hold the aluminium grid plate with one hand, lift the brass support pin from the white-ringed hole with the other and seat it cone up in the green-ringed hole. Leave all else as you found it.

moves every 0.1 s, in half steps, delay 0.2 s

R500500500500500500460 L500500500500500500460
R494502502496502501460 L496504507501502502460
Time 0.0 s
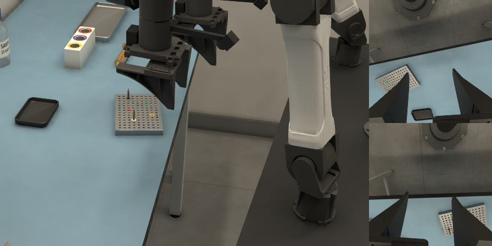C532 R525643552499600500471499404075 L503633490500600501470501404075

R484506502491502505460 L491508519504506505460
R474510503484504509460 L484516533505512509473
R466514505478506512476 L479522543508516512500
R458516505473508514500 L472528551509520516500
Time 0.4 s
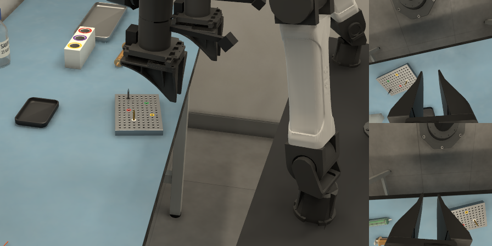C532 R523644552497600496470495405013 L502634492498600502468501405018

R452518505469510515500 L470532556510522520500
R445518504465510518500 L467538563510526520500
R443518505463510518500 L463540564512526520500
R441522504463510518500 L460540565512528522500
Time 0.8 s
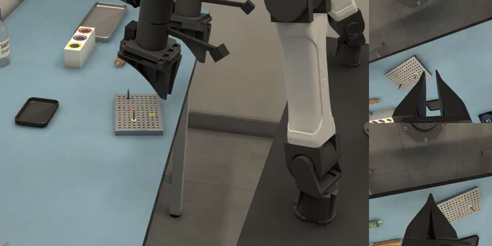C532 R515647553487597479465476409000 L497639502488599508456502410018

R441526504463512518500 L456540568513528524500
R442528501463512518500 L456540566512526522500
R446528498463512518500 L457540563512526520500
R453528496465510518500 L463542554510524520500
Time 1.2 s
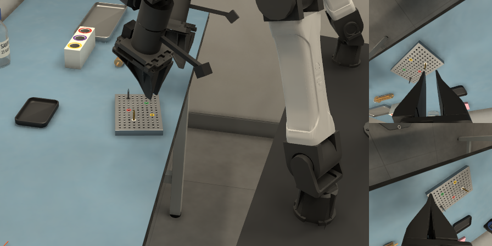C532 R505651554475589461464454419000 L490646512478596518442502419018

R461528494469508515500 L469542546509522518500
R471526491474508511500 L476540535508520514500
R478524489480506510500 L484536525508516512500
R489516491485504506500 L490526515505510509500
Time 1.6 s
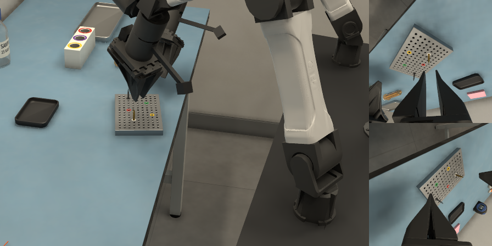C532 R496656553463575445466434434000 L483653523470591528430499428018

L496514507
R499502498
R500502500 L500504500500502500500
hold
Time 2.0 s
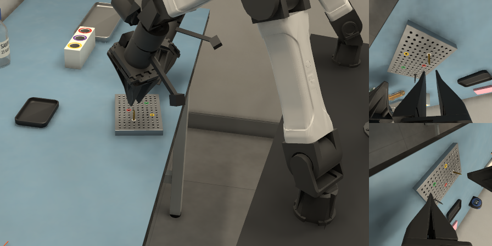C532 R493659552457567439468426442000 L481658526466588533425496434018

hold
R497504497 L501504502
R494508493 L499510504500500500500
R492516492500502500500 L497516505
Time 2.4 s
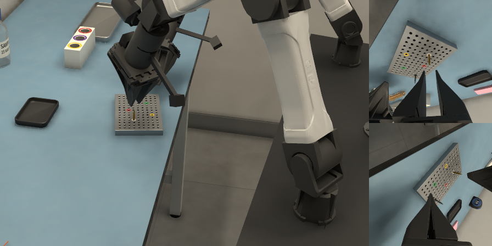C532 R493660552458567439467426441000 L481659526466588534425496434018

R492524494502502501500 L499522502501498502500
R495526495502500501500 L501526502
R497526497 L500528500501496502500
R502524499502500499500 L498526501
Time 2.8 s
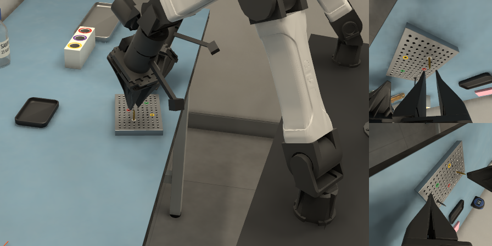C532 R491663550457567440467426441000 L481662527466588533425496434018

R507526504 L498522501
R507520504 L498516501
R507518504
hold
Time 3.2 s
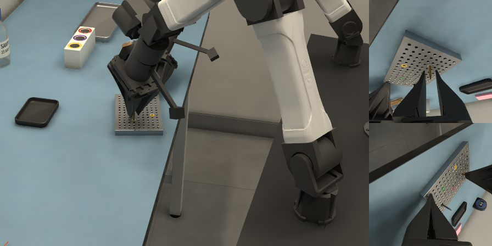C532 R492666550457566439469425441000 L480666527465588533426496433018

hold
L500502500500500500482
hold
hold
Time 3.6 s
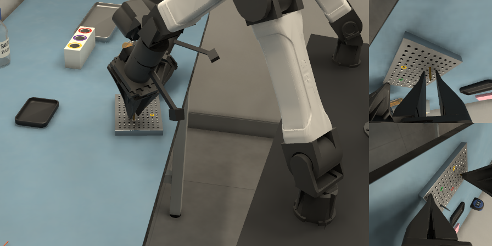C532 R492666550457565438470424442000 L480667527465588533426496433016

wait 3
L500494500
L499484498
L499474498
L502472501
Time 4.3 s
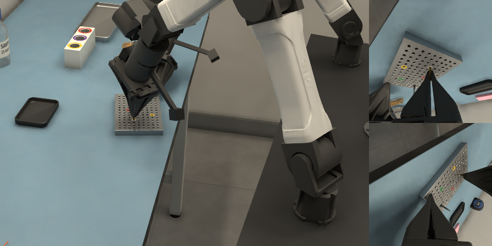C532 R492666550457565438470424442000 L480666527465587533426496433003

L505478511
L509488525
L514494544
L517498555
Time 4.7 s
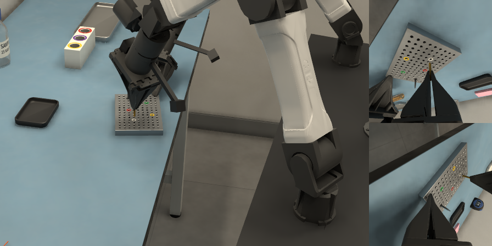C532 R492666550457565438470424442000 L481662528465588533426496433003

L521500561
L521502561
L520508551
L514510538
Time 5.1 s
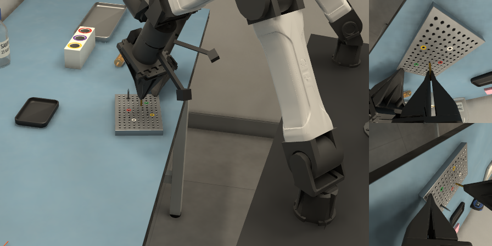C532 R492666550457565438470424442000 L484661538465587533426496433003

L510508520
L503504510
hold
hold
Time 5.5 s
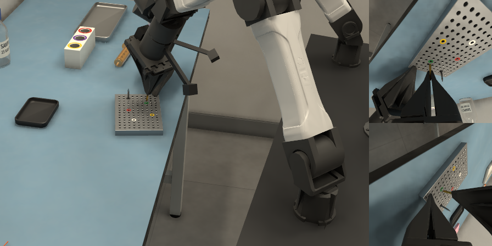C532 R492666550457565438470424442000 L486662545465587533426496433003

L499500498495498497500
L497500497492498492500
L497500497489498489500
L497500497486498487500
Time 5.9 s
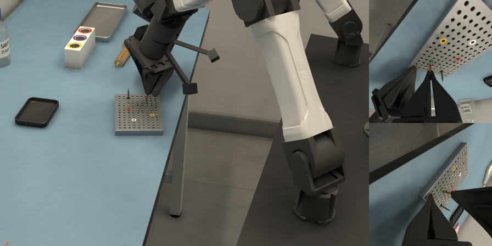C532 R492666550457565438470424442000 L486662545466588532426496433003

L497500497486498487500
L496502499487498489500
hold
L500502500497500497500
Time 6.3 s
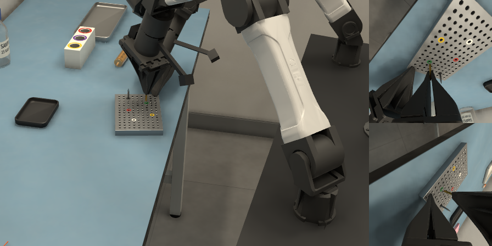C532 R492666550457565438470424442000 L486662544473593524427496432003

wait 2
L502502501
L504504501499502498500
L504508499
L504510499
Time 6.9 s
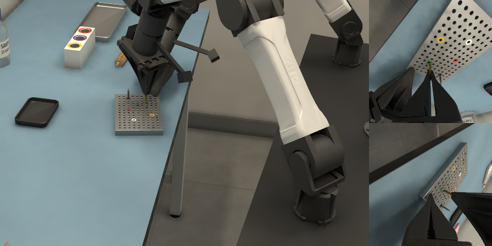C532 R492666550457565438470424442000 L486663545474594522426496432003

hold
L500506500
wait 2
L501498502
L501494504
hold
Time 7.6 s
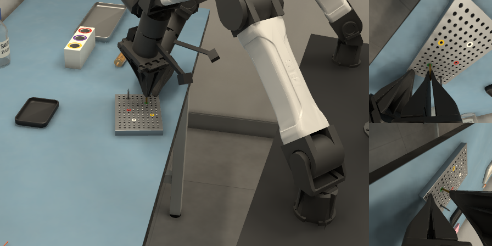C532 R492666550457565438470424442000 L486664544475594522426496433003

L501500502
L501506502
L499508502
L499508502
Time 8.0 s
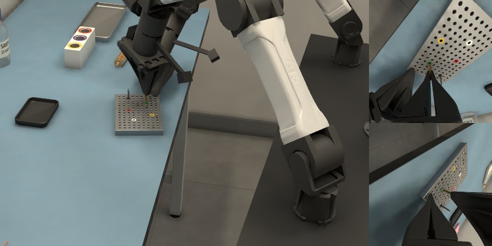C532 R492666550457565438470424442000 L486663545475594522426496433003

hold
hold
L500506500
L502512499
L502516499
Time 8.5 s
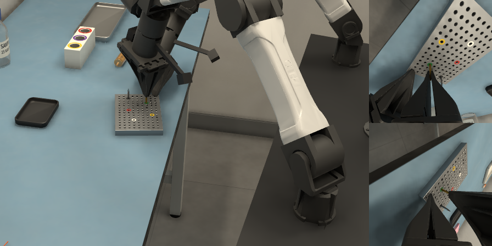C532 R492666550457565438470424442000 L486664545475594522426496433003

L501516498
L501510498
hold
hold
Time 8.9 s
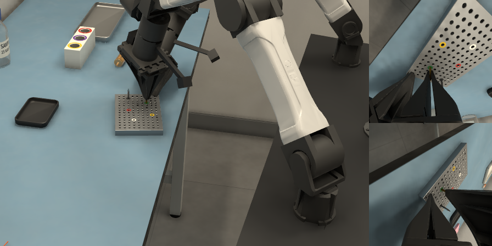C532 R492666550457565437470424442000 L486666545475594522426496433003

R504514507 L501504498498500501515
R505506509 L501502498
R503486512503502497500
R501464512500500500500 L499502498
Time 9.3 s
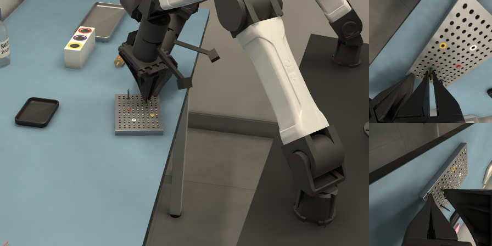C532 R492666550457565438470424442000 L486666545475594522426496433016

R498466509
R500482506
hold
R501498502501500502500
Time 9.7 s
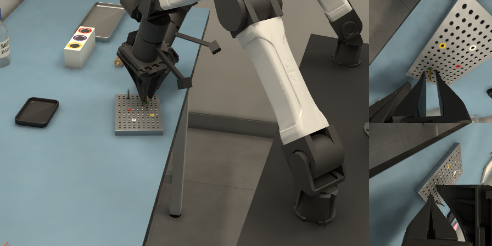C532 R492661551457565437469424442000 L486666545475594522426496433018

hold
hold
R499486502500500500540 L499484498500502500527
R501470504502500499540 L499464498
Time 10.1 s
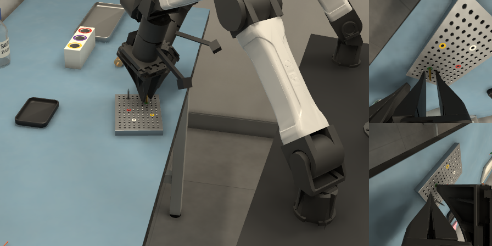C532 R492661551457565438469424442000 L486666545475594522426496433018

R511458509502500499540 L501442498
R523454517502500499521 L502428493
R532450520500500500500 L505422480
R542456526502500499500 L510424462500500500500
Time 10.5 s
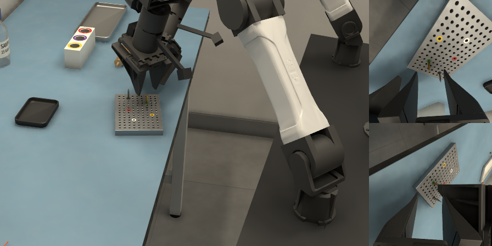C532 R494656553457566439468425442045 L486659544475594522425496433045

R545464529 L516442446
R544472532502500499500 L522462436
R539478529 L522478436
R532484525 L518486445
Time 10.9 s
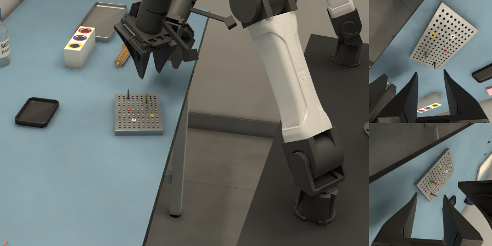C532 R500649557457567439468426441045 L487647538475594522426496433045

R520490513500500500500 L511494466
L506498484
hold
hold
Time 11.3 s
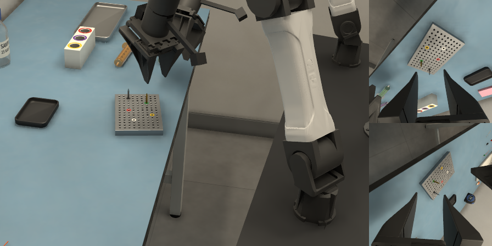C532 R506646562457568440467426441045 L491644528475594522426496433045

hold
hold
hold
hold
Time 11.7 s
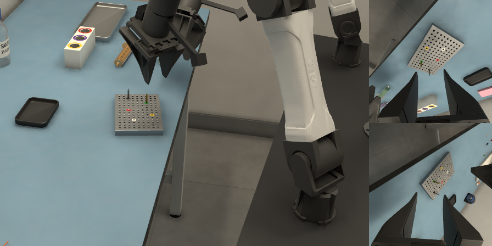C532 R506646562457568440467426441045 L491644528475594522426496433045

hold
hold
hold
hold
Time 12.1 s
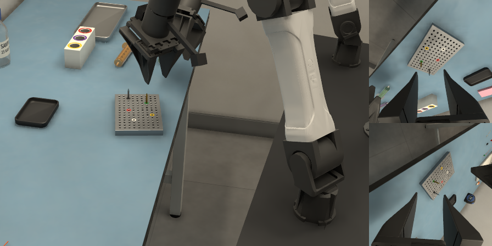C532 R506646562457568440467426441045 L491644528475594522426496433045

done
